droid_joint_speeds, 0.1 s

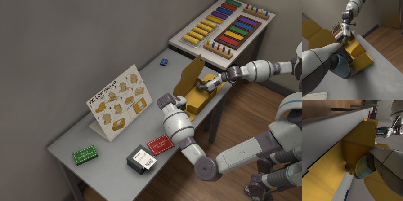R joints 29 51 -31 116 25 -28 -53, 678 -240 34, 85 -20 -49, 18 98 -10, 0, tips 22 48 152, 31 67 155, 6 63 153. L joints 65 35 -47 90 89 -76 -66, 688 83 65, 5 -12 -99, 18 98 -11, 0, tips 22 -50 151, 29 -68 153, 7 -68 153. Torso joints 483. Base. Camera 242 1212 1528, 33 -57 -75, -87 -50 0

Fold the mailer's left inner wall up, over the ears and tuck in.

[0.00, 0.00, 0.00, 0.00, 0.00, 0.00, 0.00, 1.00, 0.000, 0.000, 0.000, 0.000, 0.000, 0.000, 0.000, 0.000, 0.000, 0.22, -0.06, -0.18, 0.18, -0.31, -0.19, 0.43, 1.00, 0.000, 0.000, 0.000, 0.000, 0.000, 0.000, 0.000, 0.000, 0.000, 0.000, 0.000, 0.000, 0.00]
